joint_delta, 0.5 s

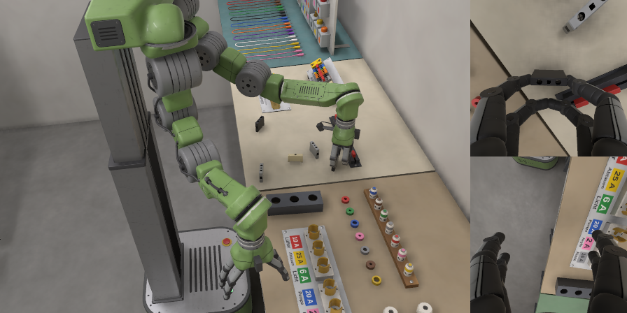R joints 69 -21 76 61 115 154 33, 221 -562 142, 0 0 -100, 98 22 0, 126, tips 18 -74 147, 18 74 147, -18 74 147, -18 -74 147. L joints -28 34 18 43 142 115 51, 573 -65 42, 0 0 -100, 47 88 0, 44, tips 19 30 146, 18 -30 146, -18 -4 137, -18 5 137. Torso joints 757. Base. Camera 190 -1174 1057, 2 76 -65, 99 -8 -7

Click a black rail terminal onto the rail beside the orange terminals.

R500498502501499501500500i500500500m500500500r500500500 L545337705591371710254485t499451471i500565449m500537470r500463470 B500500500
